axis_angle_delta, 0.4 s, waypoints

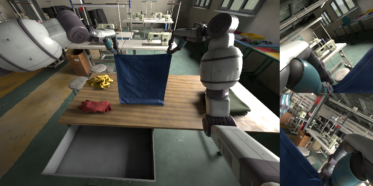R 782 -191 1245, 34 26 -90, 72 54 43, 0, tips 20 49 153, 30 60 154, 8 60 154. L 790 152 1244, 40 -18 -90, -81 40 -43, 0, tips 21 -46 154, 31 -63 155, 8 -59 153. Base. Head 0 45. Camera 183 0 1471, 71 0 -71, 0 -100 0

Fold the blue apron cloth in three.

right position: 3.8 -0.1 -2.6; rotation: -0.64 0.76 0.03 1.5; thumb: 0.6 3.7 -1.8; index: -0.2 -2.4 -1.2; middle: -0.1 -1.2 -0.7
left position: 3.8 0.0 -2.5; rotation: 0.30 0.91 0.28 1.2; thumb: 0.5 -4.0 -1.8; index: -0.3 2.6 -1.3; middle: -0.1 0.8 -0.5
base: 0.0 0.0 0.0
